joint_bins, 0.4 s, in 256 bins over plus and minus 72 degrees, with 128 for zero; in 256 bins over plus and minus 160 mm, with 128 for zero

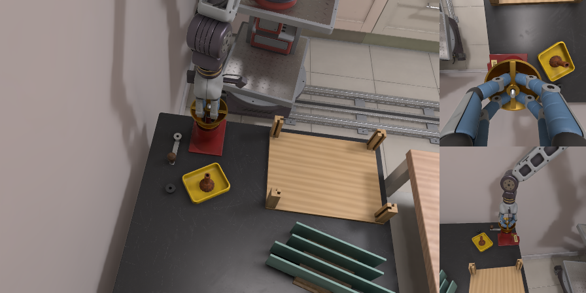R joints 7 36 104 1 41 -18, 828 -63 159, -2 2 -100, 98 18 -1, 5, tips 18 -10 147, 18 11 146, -18 11 146, -18 -10 146. Torso joints 413. Base. Camera 1398 95 929, -52 -11 -85, -29 96 6

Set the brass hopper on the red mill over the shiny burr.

128 130 128 128 126 128 0 128 128 128 128 128 128 128 128 128 128 128 128 128 128 128 128
